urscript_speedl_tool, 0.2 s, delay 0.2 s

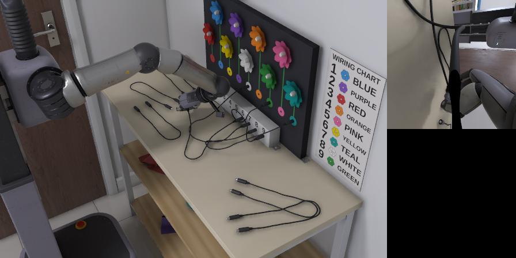R -81 981 1377, -15 78 61, -98 -4 -19, 3, tips 15 26 91, 17 46 92, 5 37 53, -8 35 48. Base. Camera 1013, -3 62 79, 100 6 0

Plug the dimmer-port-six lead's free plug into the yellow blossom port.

speedl(in_tool([-0.057, -0.050, -0.019, 1.08, 0.08, 0.68]), a=5)
rq_move(255)
set_thumb([0.000, 0.000, 0.000])
set_index([0.000, 0.000, 0.000])
set_middle([0.000, 0.000, 0.000])
set_ring([0.000, 0.000, 0.000])
set_base([0.000, 0.000, 0.00])
